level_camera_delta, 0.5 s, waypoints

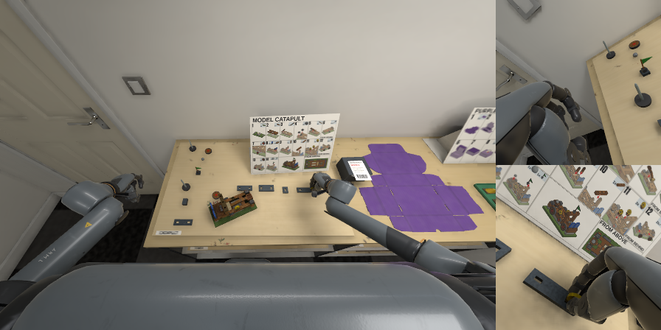R 324 735 362, 0 100 1, 1 -1 100, 4, tips 17 37 124, 24 57 125, 6 58 125, -13 40 67. L -421 591 272, 0 100 0, 27 0 -96, 10, tips 17 -28 108, 26 -65 109, 6 -44 75, -13 -40 66. Base. Head 0 56. Camera 774, 0 83 56, 100 0 0

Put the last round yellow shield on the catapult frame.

R500485500500500500496t502520492i499489496m500492496r500500497 L500500500500500500501t500501500i500500500m500500499r500500500 B500500500
